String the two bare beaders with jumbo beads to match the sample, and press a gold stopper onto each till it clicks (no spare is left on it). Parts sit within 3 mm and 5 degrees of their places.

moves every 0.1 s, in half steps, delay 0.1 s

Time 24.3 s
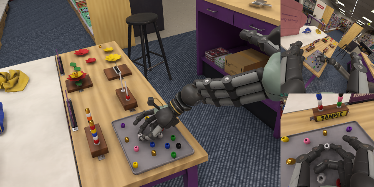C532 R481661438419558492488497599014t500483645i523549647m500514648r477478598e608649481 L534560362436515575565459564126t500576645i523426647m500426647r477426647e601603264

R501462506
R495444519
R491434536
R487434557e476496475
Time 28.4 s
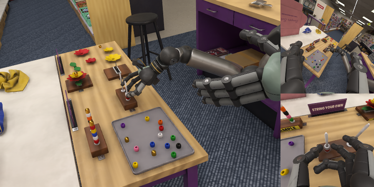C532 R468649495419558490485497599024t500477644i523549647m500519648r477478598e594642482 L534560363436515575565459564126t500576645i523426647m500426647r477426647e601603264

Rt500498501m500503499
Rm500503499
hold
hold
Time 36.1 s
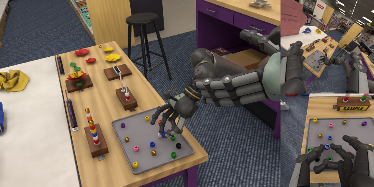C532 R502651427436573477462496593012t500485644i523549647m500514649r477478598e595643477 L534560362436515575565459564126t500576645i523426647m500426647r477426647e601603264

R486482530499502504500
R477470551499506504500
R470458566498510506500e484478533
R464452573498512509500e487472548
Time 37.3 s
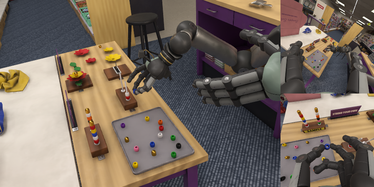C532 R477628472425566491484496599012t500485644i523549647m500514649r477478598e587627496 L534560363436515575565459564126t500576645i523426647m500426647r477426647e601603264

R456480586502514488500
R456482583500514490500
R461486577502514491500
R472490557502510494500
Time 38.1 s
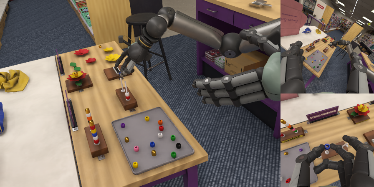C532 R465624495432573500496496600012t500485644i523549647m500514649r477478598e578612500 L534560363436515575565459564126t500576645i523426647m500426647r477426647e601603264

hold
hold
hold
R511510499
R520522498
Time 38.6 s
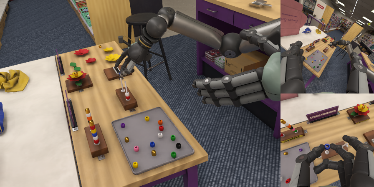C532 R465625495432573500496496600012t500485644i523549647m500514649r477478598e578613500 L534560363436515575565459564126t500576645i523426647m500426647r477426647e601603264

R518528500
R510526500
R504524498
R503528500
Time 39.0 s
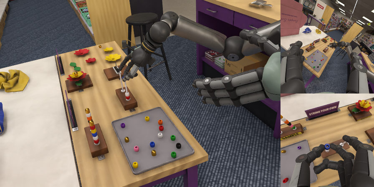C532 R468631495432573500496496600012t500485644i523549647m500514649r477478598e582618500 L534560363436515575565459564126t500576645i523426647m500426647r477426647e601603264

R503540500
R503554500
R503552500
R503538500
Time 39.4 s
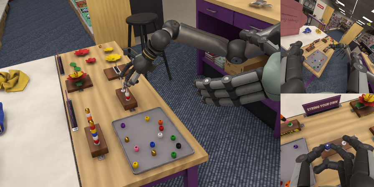C532 R467640495432573500496496600012t500485644i523549647m500515649r477478598e586622501 L534560363436515575565459564126t500576645i523426647m500426647r477426647e601603264

R503518500
hold
hold
Rt500493500m500504500
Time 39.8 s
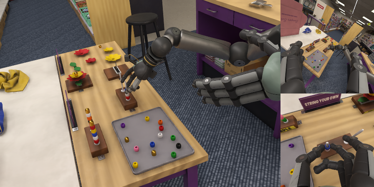C532 R467644495432573501496496600012t500485644i523549647m500515649r477478598e587623501 L534560363436515575565459564126t500576645i523426647m500426647r477426647e601603264

Rt500495499
Rt500496498m500503499
Rt500493500m500503499
Rt500494501m500503499
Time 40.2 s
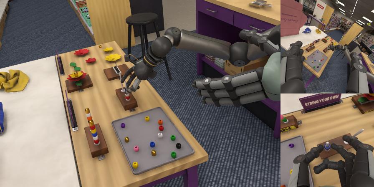C532 R467644494432573500496496600021t500480643i523549647m500518648r477478598e587623501 L534560363436515575565459564126t500576645i523426647m500426647r477426647e601603264

Rt500495502m500503499
Rm500503499
Rt500499501m500503499
hold
hold
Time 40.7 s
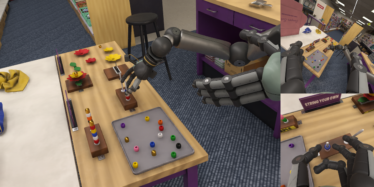C532 R467644494432573500496496600029t500475645i523549647m500522647r477478598e587623501 L534560363436515575565459564126t500576645i523426647m500426647r477426647e601603264

R520494501e510502510
R541494494499500502500e523512513
R558500473497498503500
R564510446498494506500
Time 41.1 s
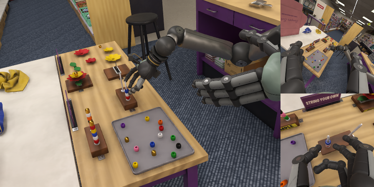C532 R474644492431572500496496600030t500475645i523549647m500523646r477478598e592627503 L534560363436515575565459564126t500576645i523426647m500426647r477426647e601603264

R560522423498488512500
R551528412496482517500
R546532408495480519500
R541528418496482517500
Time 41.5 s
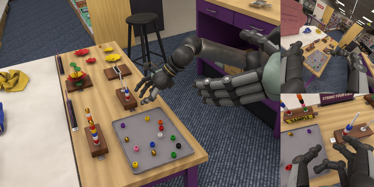C532 R485650474424564490485497599030t500475645i523549647m500523646r477478598e606638502 L534560363436515575565459564126t500576645i523426647m500426647r477426647e601603264

R532522436497488513500
R521514458498494509500
R509506479499496504500
hold
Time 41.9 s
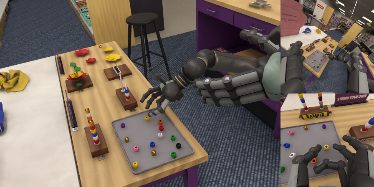C532 R490653464421559485479497598030t500475645i523549647m500523646r477478598e614643500 L534560363436515575565459564126t500576645i523426647m500426647r477426647e601603264

R502498501
hold
R502500501
R497508500e496496502
R491516498e494498501
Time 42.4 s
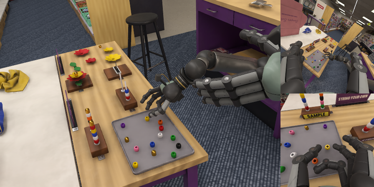C532 R489654463421559484478497598030t500475645i523549647m500523646r477478598e614643501 L534560363436515575565459564126t500576645i523426647m500426647r477426647e601603264

R490522500e497500497
R493526499
R497522500
R503518500
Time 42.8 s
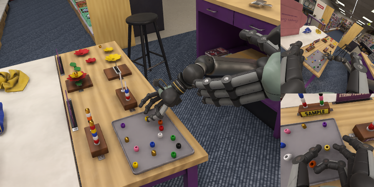C532 R487659463421559484478497598030t500475645i523549647m500523646r477478598e615643500 L534560363436515575565459564126t500576645i523426647m500426647r477426647e601603264

R504510501
hold
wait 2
Rt500506501m500497501
hold
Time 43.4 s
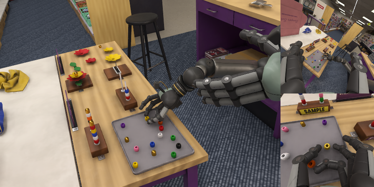C532 R488661463421559484478497598029t500476645i523549647m500523647r477478598e615644500 L534560363436515575565459564126t500576645i523426647m500426647r477426647e601603264

Rt500507500m500497501
Rt500506500m500497501
Rm500497501
Rm500496501
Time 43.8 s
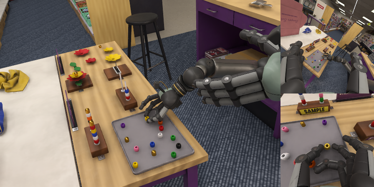C532 R488661463421559484478497598019t500483645i523549647m500519648r477478598e615644500 L534560363436515575565459564126t500576645i523426647m500426647r477426647e601603264

Rm500495500
Rm500494499
Rm500493499
Rt500500499m500493498
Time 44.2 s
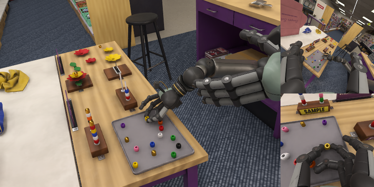C532 R488661463421559484478497598015t500483646i523549647m500515648r477478598e615644500 L534560363436515575565459564126t500576645i523426647m500426647r477426647e601603264

Rt500501498
hold
R501496498t500504497
R500484500t500506498
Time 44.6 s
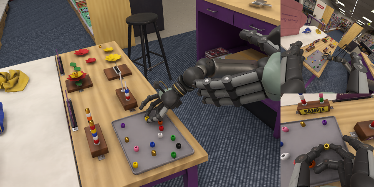C532 R487661463421559484478497598014t500482644i523549647m500514648r477478598e615644500 L534560363436515575565459564126t500576645i523426647m500426647r477426647e601603264

R500466503t500507498
R496448512
R488436521
R478428534500502500500
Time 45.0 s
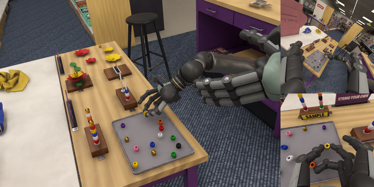C532 R486651465420558484478497598013t500484644i523549647m500515648r477478598e611641500 L534560363436515575565459564126t500576645i523426647m500426647r477426647e601603264

R472430544500504500500e449464512
R467430553500506500500
R462432559500506500500
R458436564500506500500
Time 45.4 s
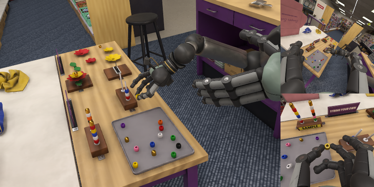C532 R479636476420558487482497598013t500485644i523549647m500515648r477478598e600634503 L534560363436515575565459564126t500576645i523426647m500426647r477426647e601603264

R460444565501506498500
R459452567500506500500
R460466562500504500500
R470480550500504500500
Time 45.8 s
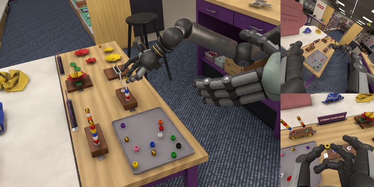C532 R469626490420559490486497599013t500485644i523549647m500515648r477478598e591624505 L534560363436515575565459564126t500576645i523426647m500426647r477426647e601603264

R481488536
R492496516
hold
hold
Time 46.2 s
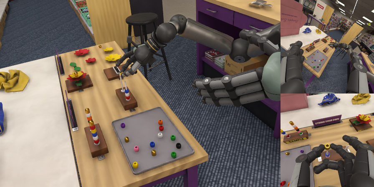C532 R466625495420559491487497599013t500485644i523549647m500515648r477478598e589622506 L534560363436515575565459564126t500576645i523426647m500426647r477426647e601603264

hold
R503498500
hold
R506504499
R510516500
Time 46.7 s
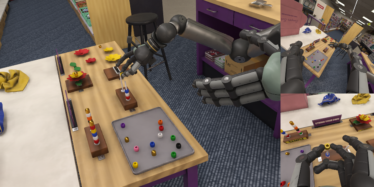C532 R467625495420559491487497599013t500485644i523549647m500515648r477478598e590622506 L534560363436515575565459564126t500576645i523426647m500426647r477426647e601603264

R513524500
R510522500
R506522499
R503520500
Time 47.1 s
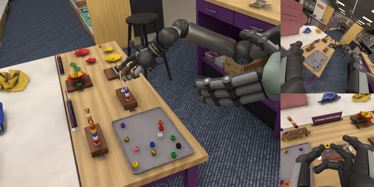C532 R468630495420559491487497599013t500485644i523549647m500515648r477478598e593625506 L534560363436515575565459564126t500576645i523426647m500426647r477426647e601603264

R503526500
R502534501
R502536501
R503532500
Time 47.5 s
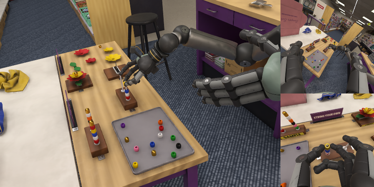C532 R468638495420559491487497599013t500485644i523549647m500515648r477478598e595628505 L534560363436515575565459564126t500576645i523426647m500426647r477426647e601603264

R503520500e507504503
R503508500
hold
hold
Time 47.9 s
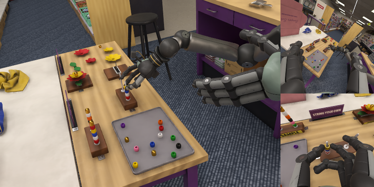C532 R468641495420559491487497599013t500485644i523549647m500515648r477478598e597629506 L534560363436515575565459564126t500576645i523426647m500426647r477426647e601603264

Rt500493500m500504500
Rt500494499m500503499
Rm500503500
Rt500494500m500504500
Rt500496501m500504499
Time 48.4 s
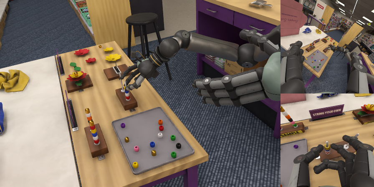C532 R468641495420559491487497599021t500480643i523549647m500518648r477478598e597629506 L534560363436515575565459564126t500576645i523426647m500426647r477426647e601603264

hold
Rm500503499
Rt500499501
hold
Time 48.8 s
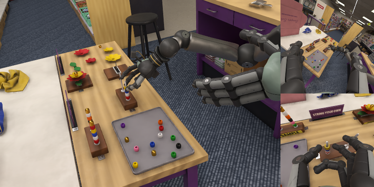C532 R468641495420559491487497599029t500476645i523549647m500522647r477478598e597629506 L534560363436515575565459564126t500576645i523426647m500426647r477426647e601603264

hold
R520494501
R540494499
R558498480500494500500
R566508453500486500500
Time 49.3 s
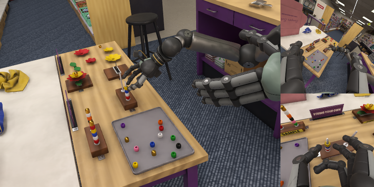C532 R473640494420559491487497599030t500476645i523549647m500523647r477478598e602631508 L534560363436515575565459564126t500576645i523426647m500426647r477426647e601603264

R560514438501474498500
R547518433501466496500
R536518437501464496500
R535520438500462497500
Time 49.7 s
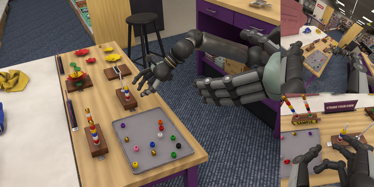C532 R485643481424560476467496594030t500476645i523549647m500523647r477478598e607634508 L534560363436515575565459564126t500576645i523426647m500426647r477426647e601603264

R534518442501462498500
R534516445501462498500
R534514442501462496500
R535516438501462496500e486480511
